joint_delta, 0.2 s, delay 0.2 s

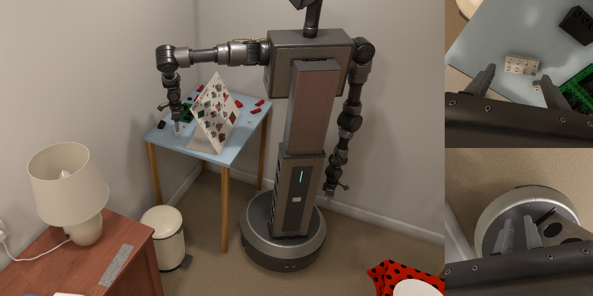R joints -3 7 -122 25 -2 -15 58, -71 -235 451, -16 0 -99, -89 43 14, 20. L joints 64 97 -117 102 -38 -7 6, 189 636 858, 0 0 -100, 100 8 0, 77. Torso joints 848. Base. Camera -1472 482 2042, 77 -5 -63, -6 -100 0

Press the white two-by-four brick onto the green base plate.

R499499500497501502500500 L471451463451570513543500 B500500500
